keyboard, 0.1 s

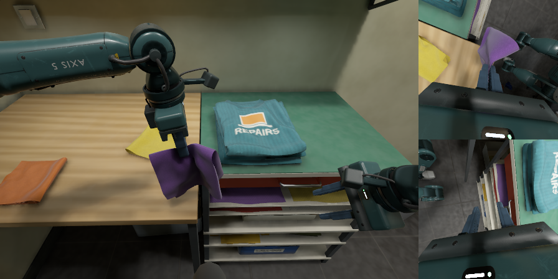R 246 389 249, -36 86 37, -8 -42 90, 38. L -57 299 325, 14 99 0, 17 -2 -99, 4. Base. Head 0 40. Camera 1297, 0 64 77, 100 0 0

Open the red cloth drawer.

R> a13 f2 w4 k2 e4 j7 L> x2
